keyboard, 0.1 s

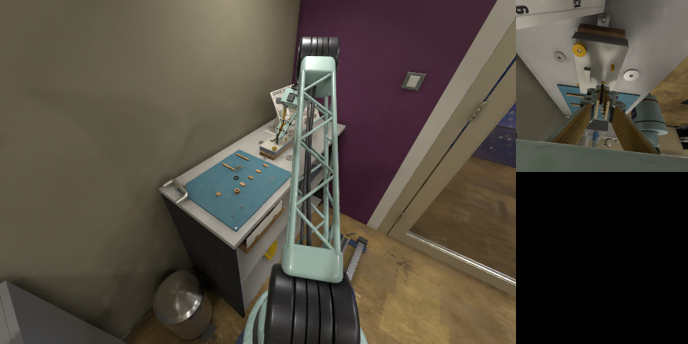R 120 520 959, -39 77 -50, 79 0 -61, 6. Head -53 39. Camera 618, 0 63 77, 100 0 0

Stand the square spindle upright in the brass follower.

> d1 f2 w2 x6
